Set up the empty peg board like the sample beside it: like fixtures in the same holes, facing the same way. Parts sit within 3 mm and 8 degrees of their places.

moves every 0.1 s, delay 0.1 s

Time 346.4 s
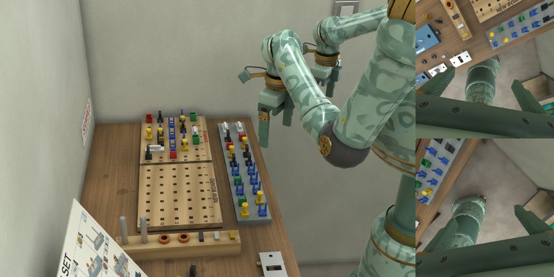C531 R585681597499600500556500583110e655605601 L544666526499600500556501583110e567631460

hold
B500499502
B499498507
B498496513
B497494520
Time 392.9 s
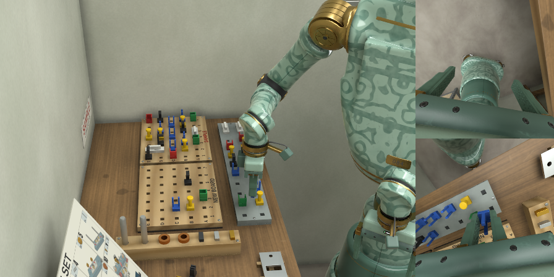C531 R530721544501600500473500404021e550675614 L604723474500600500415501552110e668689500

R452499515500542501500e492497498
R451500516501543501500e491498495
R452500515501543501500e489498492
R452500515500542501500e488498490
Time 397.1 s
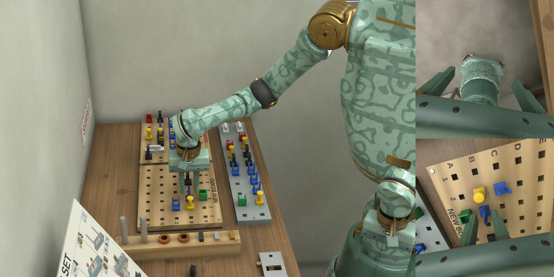C531 R490728557500600499400500492027e544675606 L604723474500600500415501552110e668689500

R521490499
R534496498
R547499497e524505516
R556500497e529506516
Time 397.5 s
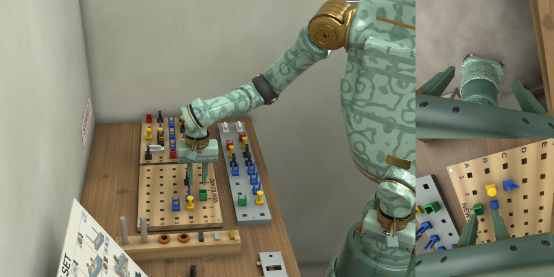C531 R500724556500600499400500492034e550676611 L604723474501600500415501552110e668689500

R560500496e531505516
R561500496e531504514
R557502496e530504511
R550504497e528504508
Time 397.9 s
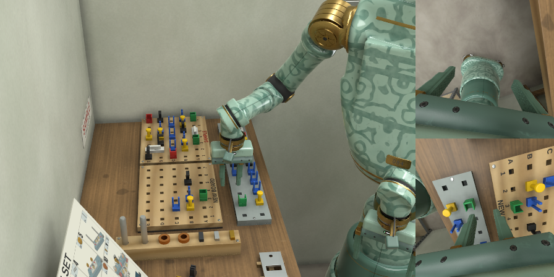C531 R525724555500600500400500492034e563678617 L604723474501600500415501552110e667689500

R540506497e524503505
R527509498e519502502
R514516499e514503500
R505523500e510503498
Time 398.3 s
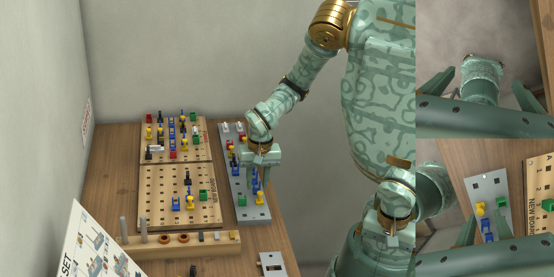C531 R539727553500600500400500492034e571679619 L604723474500600500415501552110e668689500

R501525500e508503498
R500522500
R500518501
R500512500
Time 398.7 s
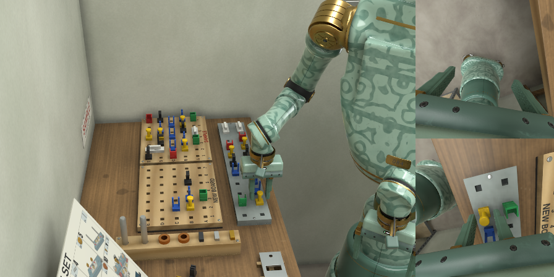C531 R540737554501600500400501492034e574680618 L604723474500600500415501552110e667689500

R500506500
hold
hold
hold
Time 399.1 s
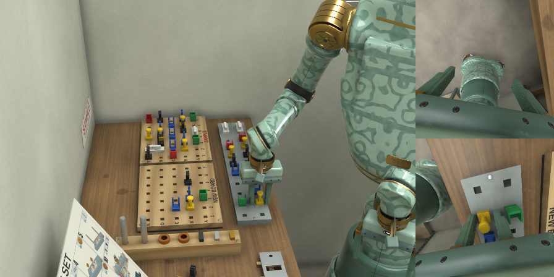C531 R540740554501600500400501492034e574680618 L604723474501600500415501552110e667689500

hold
R501500500500500500466
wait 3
R500498500
R500493500
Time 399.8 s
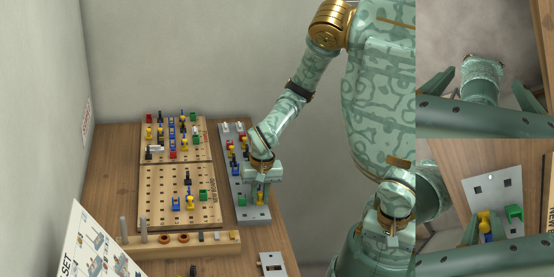C531 R540740554501600500400501492021e574680618 L604723474501600500415501552110e668689500

R499486500
R500477500
R498471500
R492470502e489498500
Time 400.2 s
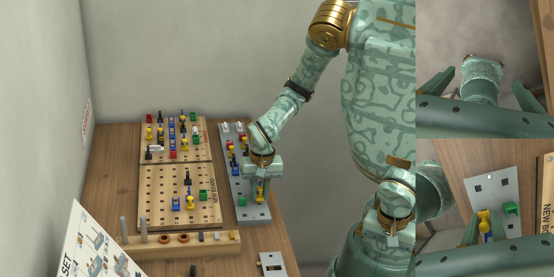C531 R540732553500600500400500492021e572679619 L604723474501600500415501552110e667689500

R483473503
R468480505
R454487507e469493497
R442494509e469494493
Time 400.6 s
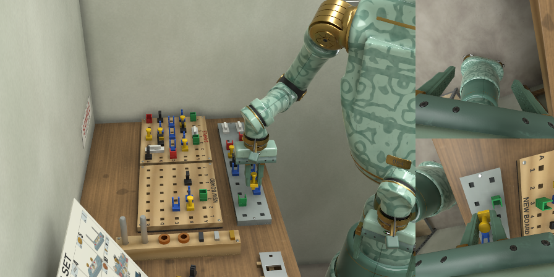C531 R530722555501600500400501492021e562677618 L604723474500600500415501552110e667689500

R436498511e470495489
R432499511e469495486
R433499511e469495483
R433500511e468493480
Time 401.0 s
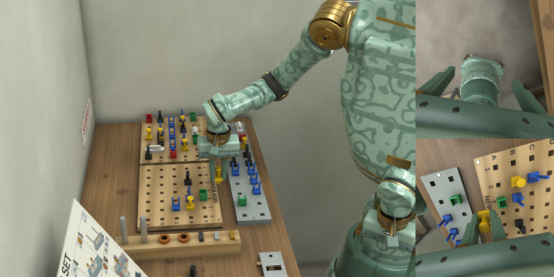C531 R503721559502600499400502492021e549675613 L604723474500600500415501552110e668689500

R433501511e467492478
R440503511e470491477
R450506509e475492478
R464512507
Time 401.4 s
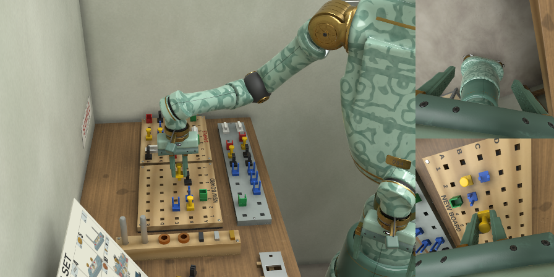C531 R477722564502600499400502492021e536671603 L604723474500600500415501552110e668689500

R478518504
R490523502
R498523501
R501518500
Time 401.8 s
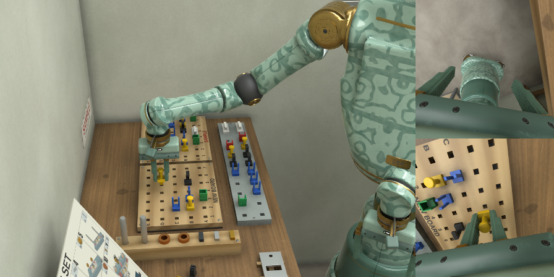C531 R469730565501600499400501492021e533671598 L604723474501600500415501552110e667689500

R501511500
hold
hold
hold
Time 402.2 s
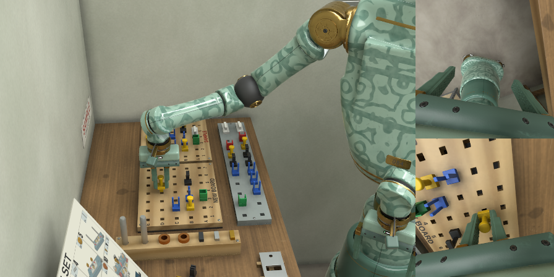C531 R469734565501600499400501492021e533671597 L604723474501600500415501552110e667689500

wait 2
R501501500
R501502500
R501503500
R500503500
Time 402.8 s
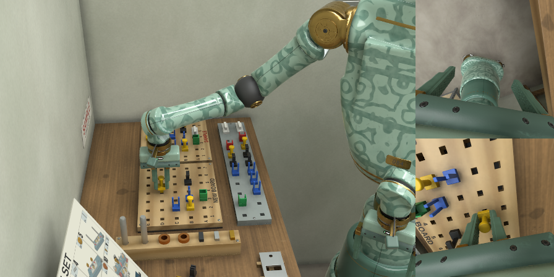C531 R469735565501600499400501492021e534672597 L604723474501600500415501552110e667689500

R500503500
R501503500
R501503500
R501504500
